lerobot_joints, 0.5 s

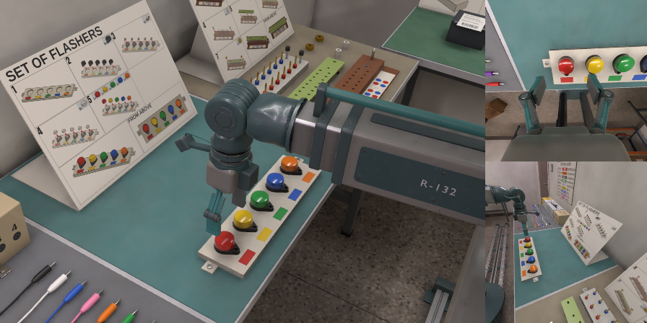R joints -7 89 16 15 0 -89 7, 538 60 96, 0 0 -100, 0 -100 0, 73. Torso joints 623. Camera 213 649 771, 35 -69 -63, -86 -50 6
{"j1.pos": -6.9, "j2.pos": 89.1, "j3.pos": 16.3, "j4.pos": 15.5, "j5.pos": 0.1, "j6.pos": -89.2, "j7.pos": 7.1, "grip.pos": 76, "t1.pos": 623.4}

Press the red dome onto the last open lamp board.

{"j1.pos": -6.9, "j2.pos": 95.8, "j3.pos": 17.6, "j4.pos": 16.8, "j5.pos": 0.1, "j6.pos": -95.9, "j7.pos": 7.1, "grip.pos": 99, "t1.pos": 623.3}
